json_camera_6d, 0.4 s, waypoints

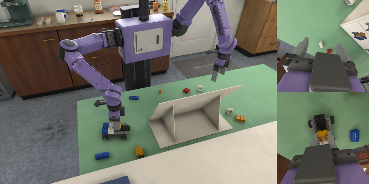R -109 169 956, 3 79 62, -3 62 -79, 31. L 483 -99 1117, 4 79 61, -72 44 -53, 94. Base. Camera 787, -3 -79 -62
{"right": {"position": [-0.109, 0.169, 0.956], "rotation": [0.999, -0.010, -0.041, -0.026, 0.617, -0.786], "gripper": 0.031}, "left": {"position": [0.483, -0.099, 1.117], "rotation": [0.688, 0.425, -0.588, -0.725, 0.444, -0.527], "gripper": 0.094}, "base": [0.000, 0.000, 0.000]}

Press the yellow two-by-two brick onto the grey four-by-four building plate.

{"right": {"position": [-0.109, 0.177, 0.963], "rotation": [0.999, -0.010, -0.041, -0.026, 0.617, -0.787], "gripper": 0.020}, "left": {"position": [0.483, -0.099, 1.118], "rotation": [0.688, 0.425, -0.588, -0.725, 0.444, -0.527], "gripper": 0.094}, "base": [0.000, 0.000, 0.001]}
